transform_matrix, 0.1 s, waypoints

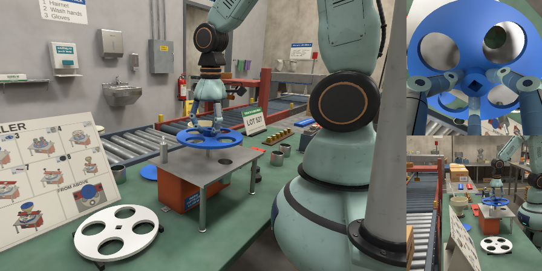R 316 -48 236, -1 -2 -100, 14 99 -2, 33, tips 0 -23 146, 22 13 146, -21 12 146. Base. Camera 36 567 426, 42 -86 -30, -89 -45 2
matrix: -0.990 0.142 -0.008 0.316 0.142 0.990 -0.018 -0.048 0.005 -0.019 -1.000 0.236; gripper: 0.033; thumb: 0.000 -0.023 0.146; index: 0.022 0.013 0.146; middle: -0.021 0.012 0.146
base: 0.000 0.000 0.000

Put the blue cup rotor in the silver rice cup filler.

matrix: -0.994 0.106 0.003 0.316 0.106 0.994 -0.005 -0.048 -0.003 -0.005 -1.000 0.222; gripper: 0.019; thumb: 0.000 -0.002 0.135; index: -0.007 -0.002 0.128; middle: 0.006 -0.004 0.129
